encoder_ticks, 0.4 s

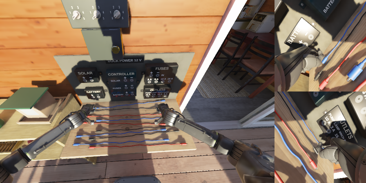R joints 26 43 -56 105 -2 -59 53, 527 -198 37, 24 -19 -95, 96 17 21, 0, tips 35 65 78, 15 87 105, 5 36 62, -8 34 56, -17 33 50. L joints 22 52 -48 96 4 -35 52, 558 295 34, 32 10 -94, -94 17 -30, 0, tips 35 -65 79, 15 -84 105, 5 -36 62, -8 -34 56, -18 -33 50. Torso joints 688. Base. Camera 134 -4 655, 70 -4 -71, -6 -100 0
2345,2539,1406,3245,2028,1375,2648,0,35,65,78,15,87,105,5,36,62,-8,34,56,-17,33,50,2298,2644,1500,3139,2089,1645,2638,0,35,-65,79,15,-84,105,5,-36,62,-8,-34,56,-18,-33,50,688,0,0,2048

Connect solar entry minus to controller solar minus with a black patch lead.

2313,2480,1396,3218,1815,1318,2713,18,12,22,105,13,68,106,5,36,62,-9,33,56,-18,33,51,2339,2617,1475,3140,2090,1511,2592,16,13,-22,105,13,-63,106,5,-36,62,-8,-33,56,-18,-33,50,688,0,0,2048
